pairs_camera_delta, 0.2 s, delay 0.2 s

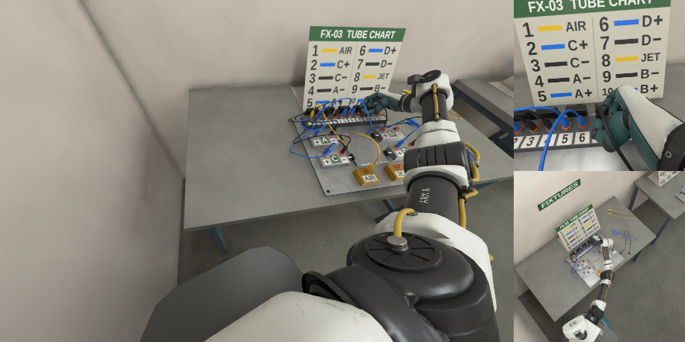R 429 -253 712, -68 30 67, 17 -83 53, 2, tips 18 34 107, 18 57 109, 7 45 63, -10 43 56, -22 42 50. Base. Head -27 48. Camera 487, 7 -54 -84

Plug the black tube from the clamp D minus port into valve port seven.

position x=-1 y=+2 z=+3 rotation rx=-0.1 ry=+0.0 rz=-0.1 grip=-2 thumb thumb_x=+1 thumb_y=+13 thumb_z=-7 index index_x=+3 index_y=-13 index_z=-8 middle middle_x=+0 middle_y=+0 middle_z=+0 ring ring_x=+0 ring_y=-1 ring_z=+0 little little_x=+1 little_y=-1 little_z=+1 | base forward=+0 left=+0 turn_left=+0.0
